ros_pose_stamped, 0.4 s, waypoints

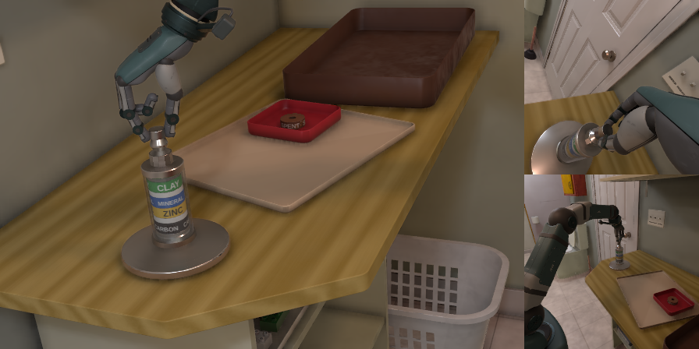R 724 220 188, 0 0 -100, 95 30 0, 8, tips 12 29 125, 17 60 126, 6 44 77. Base. Camera 373 1159 565, 20 -89 -42, -98 -17 -10
pose: {position: {x: 0.7235, y: 0.2203, z: 0.1884}, orientation: {x: -0.593, y: -0.805, z: 0.002, w: 0.000}}
gripper: {position: 0.0079}
thumb: {thumb_x: 0.0121, thumb_y: 0.0292, thumb_z: 0.1254}
index: {index_x: 0.0169, index_y: 0.0602, index_z: 0.1260}
middle: {middle_x: 0.0064, middle_y: 0.0442, middle_z: 0.0771}
base: {forward: 0.0000, left: 0.0000, turn_left: 0.000}

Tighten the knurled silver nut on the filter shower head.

pose: {position: {x: 0.7234, y: 0.2204, z: 0.1890}, orientation: {x: -0.593, y: -0.805, z: 0.002, w: 0.000}}
gripper: {position: 0.0144}
thumb: {thumb_x: 0.0138, thumb_y: 0.0255, thumb_z: 0.1254}
index: {index_x: 0.0165, index_y: 0.0657, index_z: 0.1260}
middle: {middle_x: 0.0064, middle_y: 0.0442, middle_z: 0.0764}
base: {forward: -0.0001, left: 0.0000, turn_left: 0.000}
